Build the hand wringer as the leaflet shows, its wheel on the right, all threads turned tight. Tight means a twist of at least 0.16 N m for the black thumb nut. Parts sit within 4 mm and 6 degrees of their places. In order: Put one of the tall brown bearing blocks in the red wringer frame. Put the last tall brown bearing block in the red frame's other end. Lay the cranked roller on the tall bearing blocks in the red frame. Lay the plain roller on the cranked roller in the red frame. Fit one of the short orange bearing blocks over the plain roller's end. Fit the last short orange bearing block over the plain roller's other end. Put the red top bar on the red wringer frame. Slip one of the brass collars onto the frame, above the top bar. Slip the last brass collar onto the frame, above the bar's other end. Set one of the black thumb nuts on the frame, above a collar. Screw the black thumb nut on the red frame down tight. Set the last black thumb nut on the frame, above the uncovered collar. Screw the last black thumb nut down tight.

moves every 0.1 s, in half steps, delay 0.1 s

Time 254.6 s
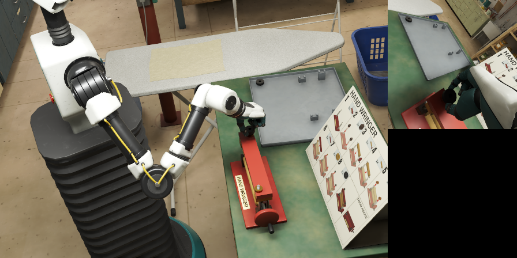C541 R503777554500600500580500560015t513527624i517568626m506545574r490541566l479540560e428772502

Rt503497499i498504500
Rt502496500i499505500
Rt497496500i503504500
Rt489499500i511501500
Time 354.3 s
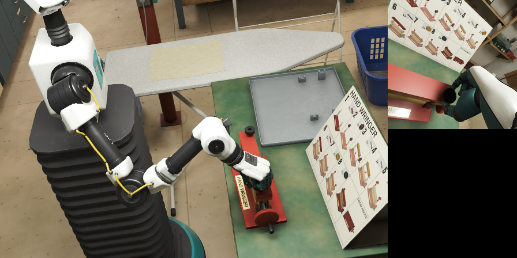C541 R504777494500600499599500486022t517522624i514573626m507544575r491541567l479540560e413772499

Rt498499500i500501500
Ri501501500
Rt501500500i500499500
Rt500499500i500499500m500499499
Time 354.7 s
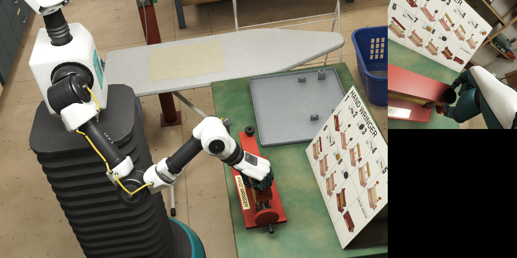C541 R504777494500600500599500486024t515521624i515574626m507544575r491541567l479540560e413772498

Rr499500499l500499499
Rt499502500i500496500
Rt499505500i500493500
hold
Rt500504500i501493499
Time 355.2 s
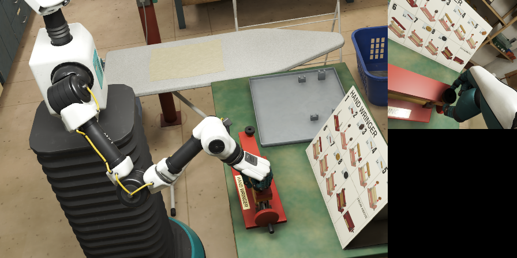C541 R504777494500600500599500486017t515524624i515570626m507543574r490540566l479539559e413772498

Rt500499500i501496499
Rt500508498i501489497m500500499r500500499
Rt501515496i502482495m500500497r500500497l500500497
Rt501520494i503478493l501500497
Rm500500497r500500497
Rm500500497r500500497l501501498
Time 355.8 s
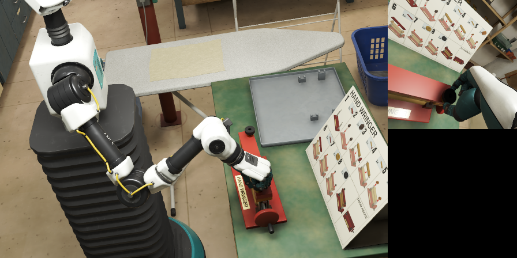C541 R504778494500600500599500486014t515526624i515567625m507544571r490540563l479539557e413772499

Rt501518495m500500497l501500498
Rm500500497r500500497l500500498
Rm500500497r500500497l500500498
hold
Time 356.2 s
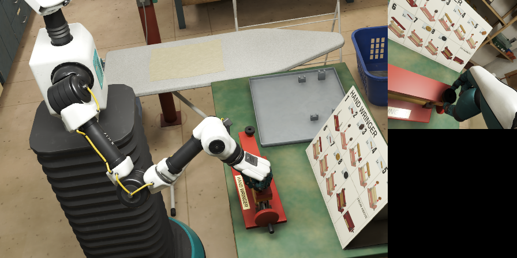C541 R504778494500600500599500486014t515526624i515567625m507544568r490540560l479539554e413772499

R497496502500502500500m500500497r500501497l500501498
R498496504500512500500
R498496504500520500500
R498496504500524500500m500501498r500501499l500501499
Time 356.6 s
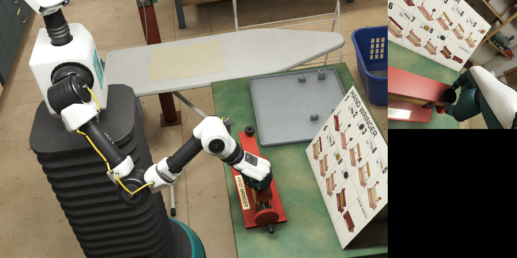C541 R504778494500600500598500479014t514526624i515567625m507544564r490541557l478540552e414773501

R497496502500526500500
R497496502500526500500
R497496502500526500500t505518495r500501499l500501499
R497496502500526500500
